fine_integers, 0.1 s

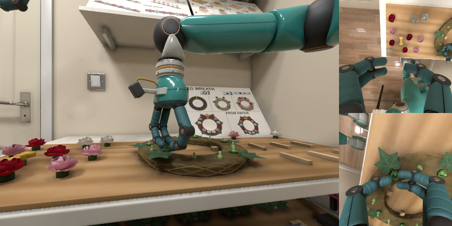R 446 -58 903, -1 1 -100, 92 40 0, 9, tips 0 -15 130, 12 13 131, -12 9 129. L 480 284 1179, 0 0 -100, 0 -100 0, 32, tips 0 25 130, 12 -24 131, -12 -24 131. Base. Head -9 0. Camera 184 -15 978, 99 -16 0, -16 -99 0
44609,-5832,90280,-17142,-26205,-13,916,0,-1520,13013,1151,1316,13107,-1151,896,12905,48001,28434,117856,31411,18,7,3236,0,2540,12956,1151,-2406,13059,-1152,-2407,13059,0,0,0,-1636,-8

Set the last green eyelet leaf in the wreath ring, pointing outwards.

44609,-5832,89581,-17141,-26207,-20,0,0,-1180,12846,1151,768,12825,-1151,958,12886,48005,28433,117853,31410,17,7,3247,0,2508,13002,1152,-2414,13049,-1151,-2414,13049,-5,1,0,-1633,-8
